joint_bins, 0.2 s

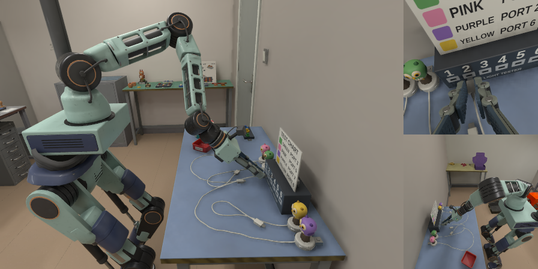R joints -38 69 -43 125 -16 -55 -129, 585 -23 57, 74 -1 -67, 0 -100 1, 15. Torso joints 343. Camera 399 -657 497, -1 91 -42, 100 0 -3

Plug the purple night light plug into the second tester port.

128 128 128 126 127 130 129 0 128
